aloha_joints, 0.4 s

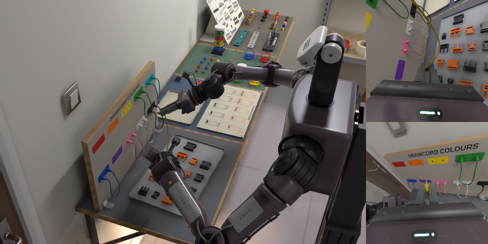R joints 52 46 -46 120 -50 -45 110, 589 -72 310, 80 36 -48, 29 -93 -21, 10. L joints 40 38 -47 100 -45 -22 10, 589 31 158, 52 -60 -61, -78 -4 -62, 11. Torso joints 767. Base. Camera 77 1091 1276, 27 -73 -63, -94 -35 0
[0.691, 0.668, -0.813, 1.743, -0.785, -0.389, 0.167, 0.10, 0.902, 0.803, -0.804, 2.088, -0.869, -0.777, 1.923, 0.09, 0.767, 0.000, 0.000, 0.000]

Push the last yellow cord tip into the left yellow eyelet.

[0.806, 0.701, -0.860, 1.701, -0.733, -0.269, -0.228, 0.00, 0.963, 0.694, -0.771, 1.900, -1.020, -0.760, 2.068, 0.00, 0.767, 0.000, 0.000, 0.000]
